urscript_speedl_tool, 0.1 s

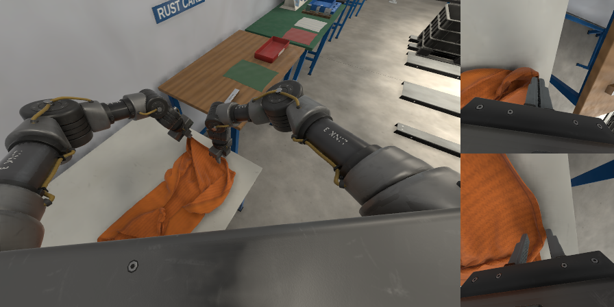R -43 696 407, -1 100 -1, 61 1 79, 35. L -206 640 508, 14 94 32, 58 -34 74, 2. Base. Head -5 58. Camera 734, 0 85 53, 100 0 0

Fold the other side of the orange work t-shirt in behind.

speedl(in_tool([-0.006, 0.007, -0.039, 0.00, 0.00, 0.00]), a=5) # right
rq_move(174) # right
speedl(in_tool([-0.022, 0.000, 0.013, 0.05, 0.07, 0.03]), a=5) # left
rq_move(252) # left
set_base([0.000, 0.000, 0.00])
set_head([0.00, 0.00])
